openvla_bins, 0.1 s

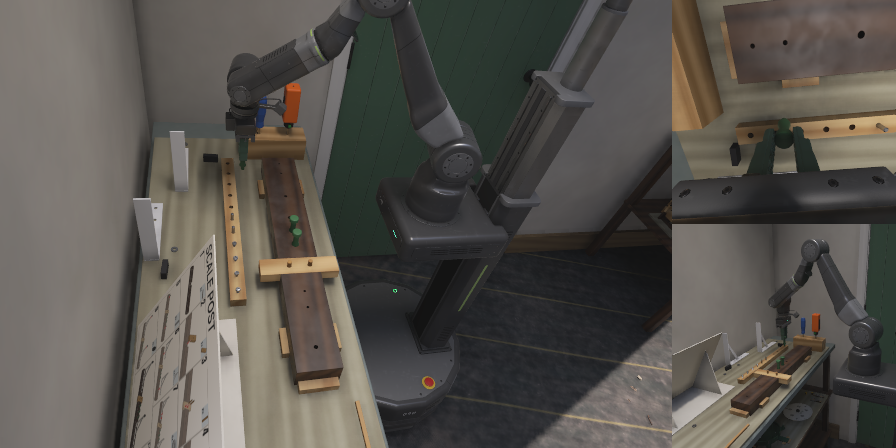R -245 -187 1216, -17 70 69, 20 71 -67, 20. Base. Camera 871, 17 -70 -69

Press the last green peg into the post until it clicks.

141 139 118 128 128 128 1 128 128 128
